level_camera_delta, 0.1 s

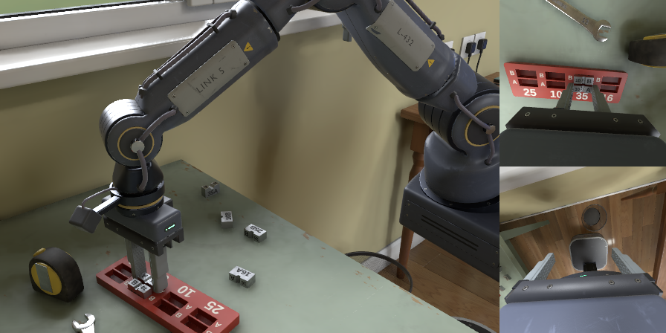R 270 219 1133, 0 100 0, 84 0 54, 110. L -148 446 544, 0 100 0, -79 0 62, 34. Camera 474, 0 45 89, 100 1 0

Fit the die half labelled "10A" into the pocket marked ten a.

R500500500500500500500 L501491500500500500490
